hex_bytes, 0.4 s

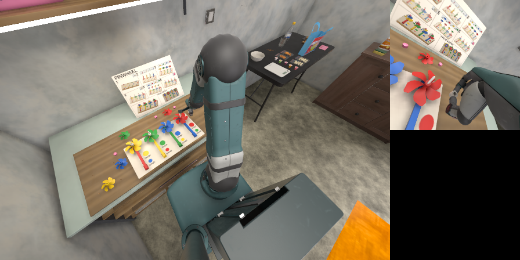R -34 650 565, 1 100 0, -25 0 97, 3, tips 18 33 106, 19 59 108, 7 43 67. Base. Camera 752, 0 84 55, 100 0 0

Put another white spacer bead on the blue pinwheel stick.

A588637D98057FF6C7FF2800800800800800800800800800800800800
